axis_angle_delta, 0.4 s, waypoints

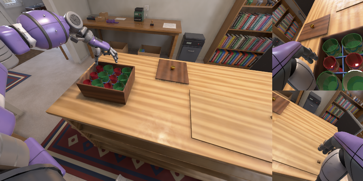R 345 -340 290, 0 0 -100, 100 0 0, 96, tips 15 -12 123, 21 106 124, 4 106 125, -13 107 122. L 525 450 138, -1 -1 -100, -73 69 1, 96, tips 15 11 123, 24 -104 124, 6 -105 125, -10 -40 66. Base. Head 30 48. Camera 165 40 458, 58 34 -74, 50 -87 0

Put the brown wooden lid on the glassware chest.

right position: 0.0 0.0 0.0
left position: 1.2 3.2 1.1; rotation: 0.01 -0.04 1.00 14.7; gripper: 6.0; thumb: 0.0 -2.3 0.1; index: 0.0 2.3 0.1; middle: 0.0 2.1 0.0; ring: 0.0 0.0 0.0
base: 0.0 0.0 0.0
head: -0.2 0.0
